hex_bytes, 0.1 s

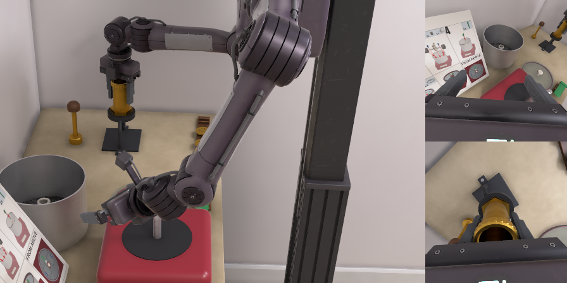R -223 987 1809, 0 100 0, 87 0 -49, 55. L -166 860 1128, -57 55 61, 68 -9 72, 110. Base. Camera 1141, 3 53 85, 100 -5 0

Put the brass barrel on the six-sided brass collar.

8007F8802802807ACB9B8800800800800800800000800800800
